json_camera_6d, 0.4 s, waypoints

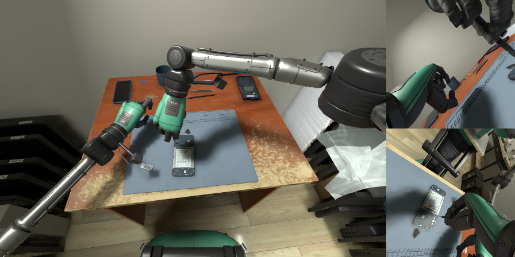R -59 13 501, -16 42 89, -19 87 -45, 0, tips 15 36 125, 21 47 122, 4 52 123, -9 33 67, -19 34 62. L -161 -61 594, 24 -20 95, -37 88 29, 11, tips 17 -29 106, 18 -65 108, 7 -44 74, -10 -40 66, -21 -39 60. Base. Head 0 44. Camera 1259, 0 -60 -80
{"right": {"position": [-0.059, 0.013, 0.501], "rotation": [0.969, 0.243, 0.055, -0.194, 0.874, -0.445], "gripper": 0.000, "thumb": [0.015, 0.036, 0.125], "index": [0.021, 0.047, 0.122], "middle": [0.004, 0.052, 0.123], "ring": [-0.009, 0.033, 0.067], "little": [-0.019, 0.034, 0.062]}, "left": {"position": [-0.161, -0.061, 0.594], "rotation": [0.897, 0.420, -0.139, -0.370, 0.884, 0.285], "gripper": 0.011, "thumb": [0.017, -0.029, 0.106], "index": [0.018, -0.065, 0.108], "middle": [0.007, -0.044, 0.074], "ring": [-0.010, -0.040, 0.066], "little": [-0.021, -0.039, 0.060]}, "base": [0.000, 0.000, 0.000], "head": [0.003, 0.766]}

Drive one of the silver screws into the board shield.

{"right": {"position": [-0.059, 0.013, 0.501], "rotation": [0.954, 0.299, 0.007, -0.267, 0.860, -0.435], "gripper": 0.000, "thumb": [0.015, 0.041, 0.123], "index": [0.021, 0.046, 0.121], "middle": [0.004, 0.050, 0.122], "ring": [-0.009, 0.032, 0.068], "little": [-0.019, 0.033, 0.063]}, "left": {"position": [-0.161, -0.061, 0.594], "rotation": [0.899, 0.413, -0.148, -0.362, 0.889, 0.281], "gripper": 0.011, "thumb": [0.017, -0.028, 0.106], "index": [0.018, -0.065, 0.108], "middle": [0.007, -0.044, 0.074], "ring": [-0.010, -0.040, 0.066], "little": [-0.021, -0.039, 0.060]}, "base": [0.000, 0.000, 0.000], "head": [0.004, 0.766]}
